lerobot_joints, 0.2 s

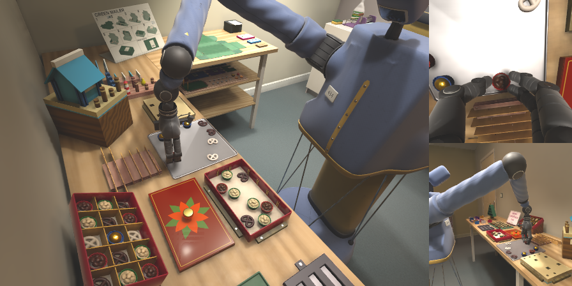R joints 120 23 -124 104 -63 21 77, 767 -93 30, 1 0 -100, 0 100 0, 31, tips 0 -28 177, 15 26 178, -15 26 178. Torso joints 498. Base. Camera 855 599 674, -26 -71 -65, -95 31 5
{"j1.pos": 120.3, "j2.pos": 23.2, "j3.pos": -124.5, "j4.pos": 103.6, "j5.pos": -62.8, "j6.pos": 21.2, "j7.pos": 77.2, "grip.pos": 21, "thumb_x.pos": 0.0, "thumb_y.pos": -28.3, "thumb_z.pos": 176.8, "index_x.pos": 15.2, "index_y.pos": 25.5, "index_z.pos": 178.2, "middle_x.pos": -15.2, "middle_y.pos": 25.5, "middle_z.pos": 177.9, "t1.pos": 498.2, "forward.pos": 0.0, "left.pos": 0.0, "turn_left.pos": 0.0}

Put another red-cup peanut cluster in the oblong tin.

{"j1.pos": 120.8, "j2.pos": 23.3, "j3.pos": -124.2, "j4.pos": 103.6, "j5.pos": -63.2, "j6.pos": 21.8, "j7.pos": 77.0, "grip.pos": 11, "thumb_x.pos": 0.0, "thumb_y.pos": -22.8, "thumb_z.pos": 175.2, "index_x.pos": 15.2, "index_y.pos": 21.2, "index_z.pos": 176.9, "middle_x.pos": -15.2, "middle_y.pos": 22.6, "middle_z.pos": 177.1, "t1.pos": 498.3, "forward.pos": 0.0, "left.pos": 0.0, "turn_left.pos": 0.0}
